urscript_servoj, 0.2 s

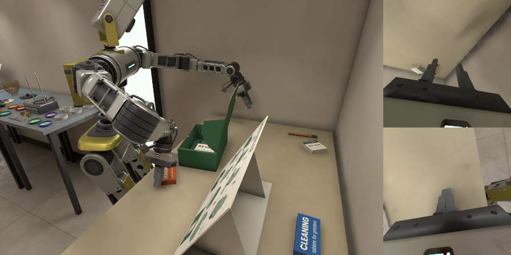R joints 79 48 -124 129 65 -86 22, 229 -254 22, -16 -37 -91, -92 39 1, 0. L joints 73 41 -77 71 71 -60 16, 633 250 135, 45 -13 -88, 27 96 0, 45. Torso joints 426. Base. Camera 420 -877 548, -8 90 -43, 100 7 -4
servoj([1.3810, 0.8362, -2.1668, 2.2578, 1.1331, -1.4998, 0.3904]) # right
rq_move(255) # right
servoj([1.2820, 0.7114, -1.3514, 1.2452, 1.2316, -1.0557, 0.2723]) # left
rq_move(150) # left
set_torso([0.426])
set_base([0.000, 0.000, 0.0000])

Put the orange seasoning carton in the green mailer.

servoj([1.4675, 0.9032, -2.1186, 2.3718, 1.1669, -1.4983, 0.2887]) # right
rq_move(162) # right
servoj([1.2820, 0.7106, -1.3514, 1.2437, 1.2321, -1.0557, 0.2716]) # left
set_base([0.000, 0.000, 0.0003])
